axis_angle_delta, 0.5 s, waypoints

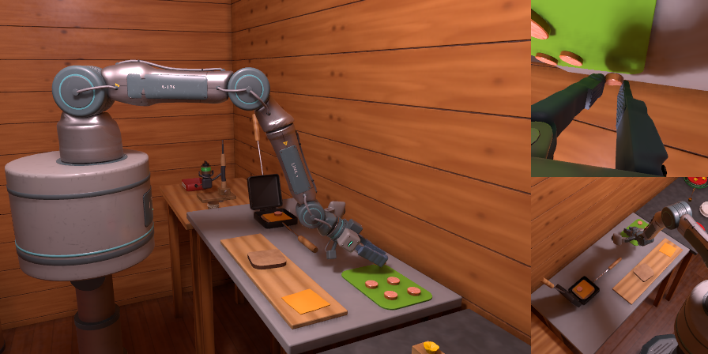R 807 -114 46, 82 -12 -56, 17 98 5, 24. Base. Camera 250 -1153 568, 20 95 -24, 98 -21 0

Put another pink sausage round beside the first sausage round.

position: -6.9 14.7 2.5; rotation: -0.03 0.01 1.00 16.6; gripper: 2.4
